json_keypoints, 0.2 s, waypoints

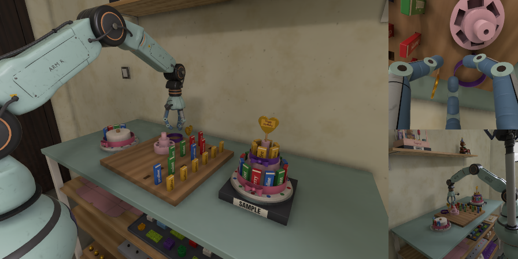R 617 0 982, -1 0 -100, 24 97 0, 33, tips 0 -25 146, 21 12 147, -21 12 147. Base. Camera -73 -555 1286, 79 51 -34, 55 -84 0
{"arm": {"points": [618.1, 0.1, 1101.5, 610.9, -25.7, 981.6, 623.8, 25.8, 981.4], "thumb": [0.0, -24.7, 146.4], "index": [21.2, 12.2, 146.7], "middle": [-21.2, 12.1, 146.6]}, "base": [0.0, 0.0, 0.000]}

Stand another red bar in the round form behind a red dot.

{"arm": {"points": [624.8, -53.4, 1101.6, 620.9, -80.0, 981.7, 627.2, -27.1, 981.6], "thumb": [0.0, -24.8, 146.3], "index": [21.5, 12.3, 146.8], "middle": [-21.6, 12.2, 146.8]}}
